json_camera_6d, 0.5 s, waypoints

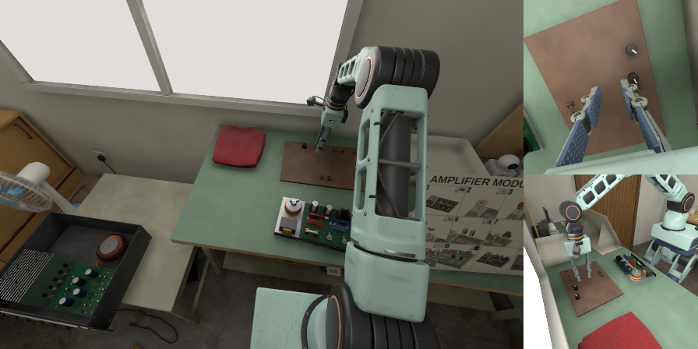R 231 -118 879, -7 62 78, 21 -76 62, 35. Base. Camera 696, 0 -63 -78
{"arm": {"position": [0.231, -0.118, 0.879], "rotation": [-0.975, -0.211, 0.075, 0.211, -0.756, 0.620], "gripper": 0.035}, "base": [0.000, 0.000, 0.000]}

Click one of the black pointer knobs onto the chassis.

{"arm": {"position": [0.241, -0.142, 0.920], "rotation": [-0.977, -0.168, 0.129, 0.212, -0.766, 0.607], "gripper": 0.035}, "base": [0.000, 0.000, 0.000]}
